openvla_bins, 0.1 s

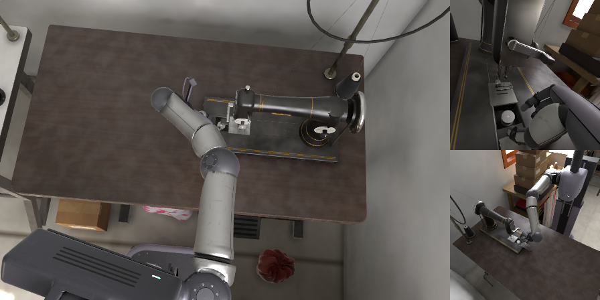R -34 -83 1269, 35 -6 93, 64 74 -19, 19, tips 13 18 104, 12 61 105, 5 37 59, -9 35 52. Camera 1239, 5 -29 -96

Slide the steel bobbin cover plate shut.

128 128 128 128 128 128 62 128 128 129 128 128 128 128 128 128 128 127 129
